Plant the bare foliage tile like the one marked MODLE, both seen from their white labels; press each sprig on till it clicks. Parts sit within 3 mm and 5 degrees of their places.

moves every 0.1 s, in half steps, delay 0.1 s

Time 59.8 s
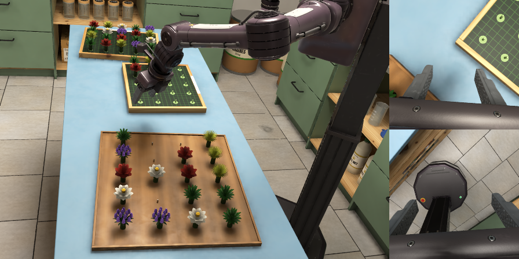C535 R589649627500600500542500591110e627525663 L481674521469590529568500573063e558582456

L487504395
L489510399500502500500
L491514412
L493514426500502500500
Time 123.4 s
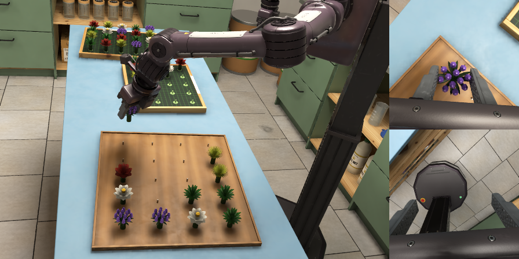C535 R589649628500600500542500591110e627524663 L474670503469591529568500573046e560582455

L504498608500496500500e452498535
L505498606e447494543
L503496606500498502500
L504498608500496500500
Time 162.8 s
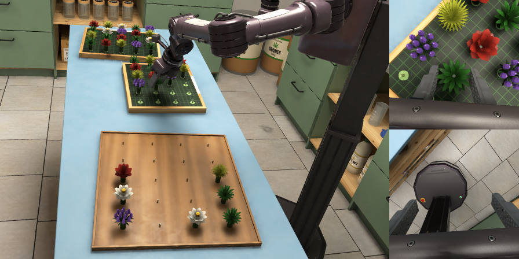C535 R589649628500600500542500591110e627524663 L490685571467591526562500578046e536596485

L502526500
L504528499
L504536501
L504538499499500496500
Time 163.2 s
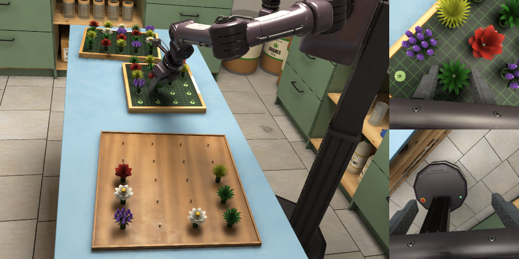C535 R590649627500600500542500591110e627524663 L490687571465590527562501579046e536597486

L504534499
L505514497e495494507
L505494497e495488503
L504490499
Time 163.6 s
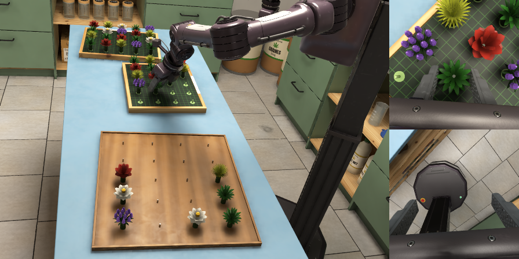C535 R589650628500600500542500591110e627525663 L490687571466590527562500578046e536596486

hold
hold
hold
L502490500500500500513
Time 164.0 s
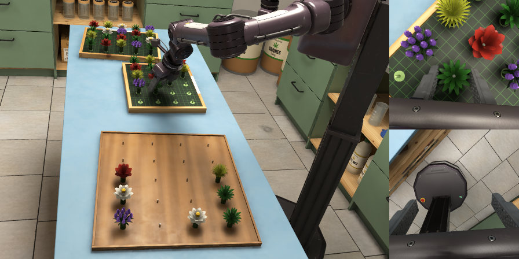C535 R589649628500600500542500591110e627524663 L490687571467591526562500578046e536596486

hold
hold
hold
hold
hold
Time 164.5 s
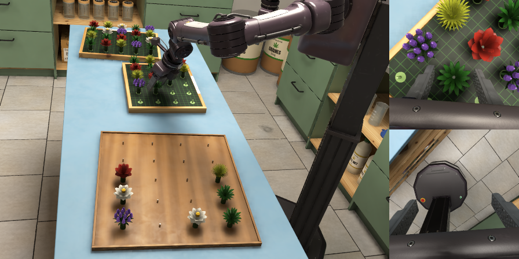C535 R589649628500600500542500591110e627524663 L490686571466590526562500578059e536595486

L504498499
L504486499
L502470498
L508450487
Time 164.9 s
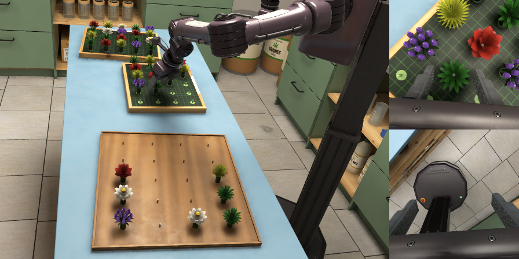C535 R589649628500600500542500591110e627524663 L490684570467591526562500578059e536594485

L518440470
L531458442
L541482415500502500504
L547496402
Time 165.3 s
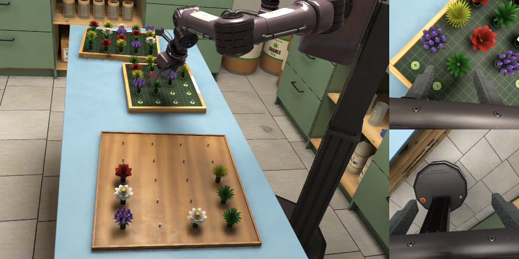C535 R589649628500600500542500591110e627524663 L495674561467591526562500578059e543590472

L547498400500502500500
L546500404500504500500
L548500406
L548498406500502500500
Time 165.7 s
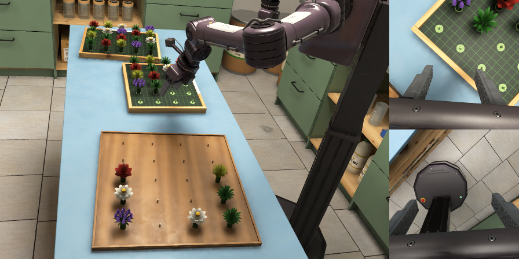C535 R589649627500600500542500591110e627524663 L505674539467590527564500577063e561585454

L548500404
L549500402498502500500
L546500404500504500500e596468466
L546500406e599472474
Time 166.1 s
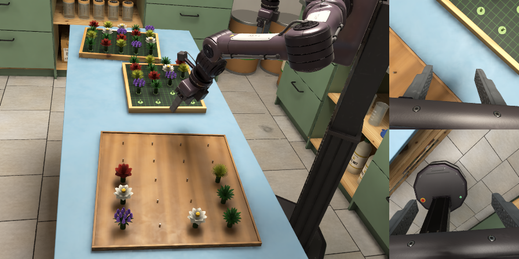C535 R589649627500600500542500591110e627525663 L515674517468591527565501576063e583577444

L546498406500502500500
L548498404
L548500404500502498500
L546500404500504498500
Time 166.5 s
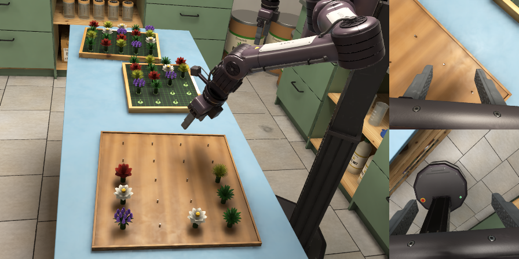C535 R589649627500600500542500591110e627525663 L525674495468590528566500575063e603569442

L546498404e563474509
L548498404e561476511
L546498404500502502500
L548500404
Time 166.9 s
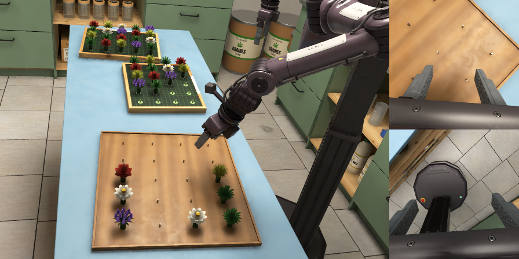C535 R589649627500600500542500591110e627524663 L535674473469591529568500573063e617562445

L546502404498502500500
L546506404
L546510408500502500500
L540514419500504500500
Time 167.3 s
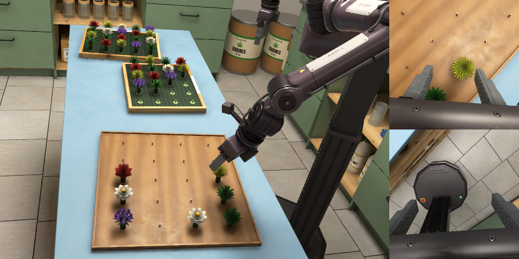C535 R589649628500600500542500591110e627525663 L546675451469591529569500572063e621558447

L534516432
L527512451500502500500e497512495
L518506470
L508502487
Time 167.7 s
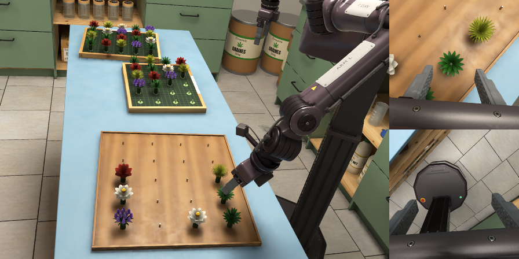C535 R589649627500600500542500591110e627524663 L552678438470590530571500571063e620560446

L505500497
hold
hold
L495510509
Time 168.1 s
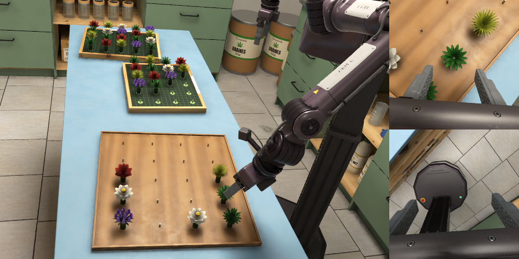C535 R589649628500600500542500591110e627524663 L552678437470591530571500571063e620560446

L485524518
L478538523
L478544523
L487536516
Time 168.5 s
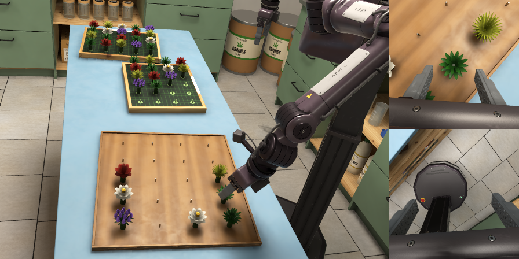C535 R589649627500600500542500591110e627524663 L549685440470591530571500571063e615565444

L497524508
L501510504
hold
hold
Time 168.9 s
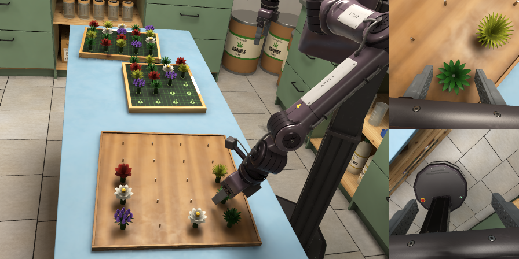C535 R589649627500600500542500591110e627524663 L547690442470591530571500571063e613568443

L502498500500500500470
hold
hold
hold
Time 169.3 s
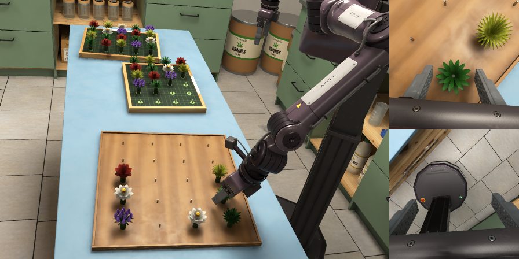C535 R589649627500600500542500591110e627524663 L547690442470591530571500571063e613568443

hold
hold
hold
hold
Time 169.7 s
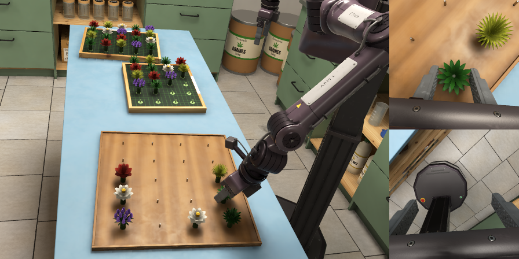C535 R589649628500600500542500591110e627524663 L547690442470591530571500571046e613568443

L502482500500500500490
L502462500500500500490
L501438504500500500490
L496422514
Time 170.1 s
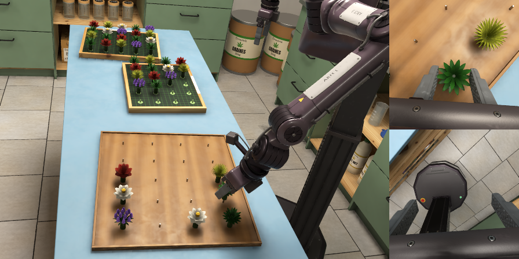C535 R589649627500600500542500591110e627524663 L547682442470591530571500571046e617563445

L480426540
L462444565500498500500
L452470580e494506497
L447492587500498500500e479522489
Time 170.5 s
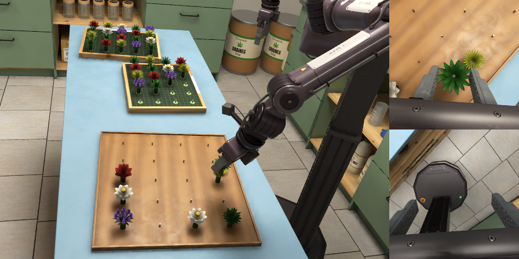C535 R589649628500600500542500591110e627524663 L539670455470591529570500572046e619559446

L445500589
L446498589500498500500
L448498591
L448498591502498502500
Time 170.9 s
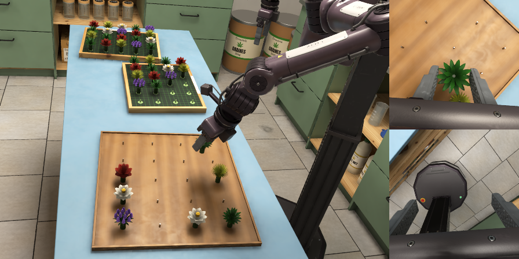C535 R589649627500600500542500591110e627524663 L527670475470591529569500572046e609564443

L448498591500496502500
L446498589
L446498589500498500500
L446498589
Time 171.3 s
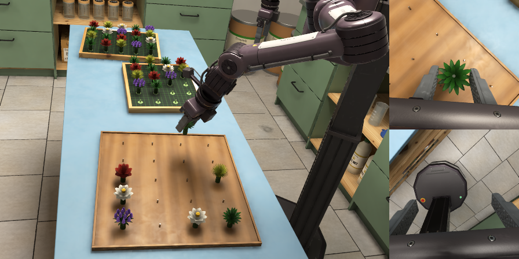C535 R589649628500600500542500591110e627524663 L514670495469591528567500574046e593571442

L446498591500498500500
L448498589500496500500
L448498591
L448498589500498502500
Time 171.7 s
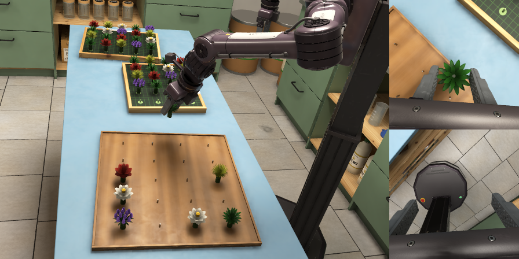C535 R589649628500600500542500591110e627524663 L501671515469591528566500575046e573579447

L448498589500496502500
L446498589
L446498589500498500500
L449498587e423522568
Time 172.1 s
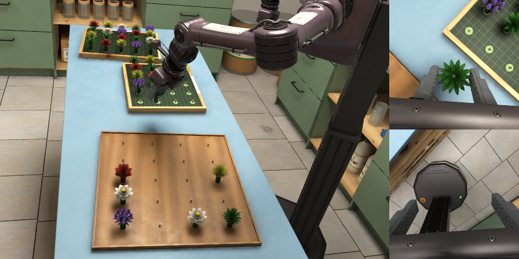C535 R589649628500600500542500591110e627524663 L489671535468591527564500577046e555587459

L456498578500498502500e436516565
L462496565500496502500e449514559
L475496545e465510543
L486496528500498500500e477506531
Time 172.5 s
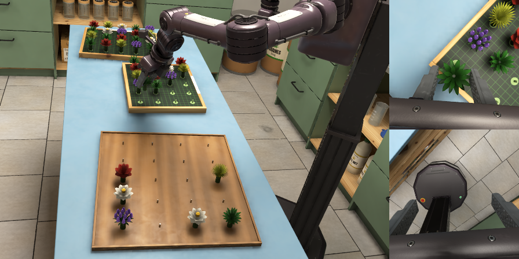C535 R589650628500600500542500591110e627524663 L480671550467591526563500578046e544590471

L496498514
hold
hold
L500526502
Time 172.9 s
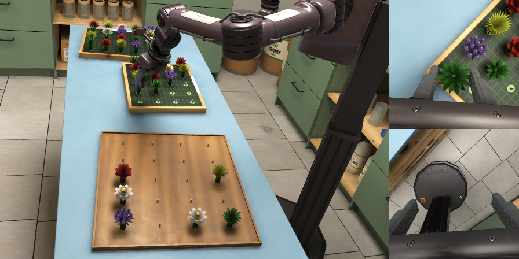C535 R589649627500600500542500591110e627524663 L479671551467591526562500578046e542590473

L497552506
L497554506
L500544502
L504536501
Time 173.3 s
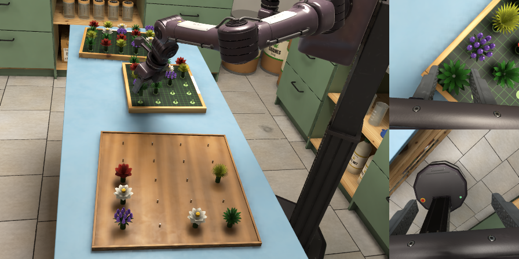C535 R589649628500600500542500591110e627524663 L478682552467591526562500578046e541594476

L504530499
L504526499
L504526501
L504530501
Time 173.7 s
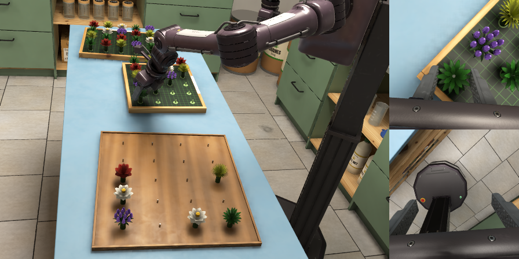C535 R589649627500600500542500591110e627524663 L478687552466590527562500578046e541596476

L504538501
L504538499
L504534499
L504516499e495500507
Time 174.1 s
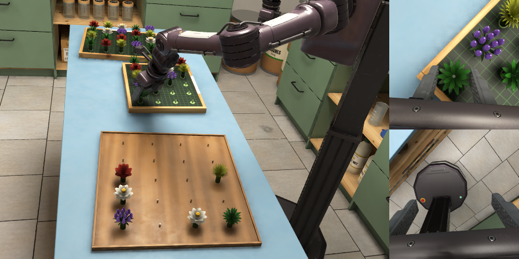C535 R590649627500600500542500591110e626525663 L478687552465590527562500578046e542597477

L504496499e495492503
L504492501e498492500
hold
hold
